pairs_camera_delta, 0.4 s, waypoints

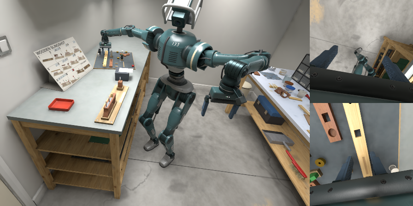R -504 -502 1696, -11 82 57, -98 2 -21, 42. L 267 48 704, -10 80 59, -99 -10 -2, 110. Base. Camera 690, 10 -81 -58

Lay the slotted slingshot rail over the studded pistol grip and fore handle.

R: position x=-6 y=-5 z=+5 rotation rx=+0.3 ry=-0.2 rz=+0.2 | L: position x=+0 y=+0 z=+0 | base forward=+0 left=+0 turn_left=+0.0
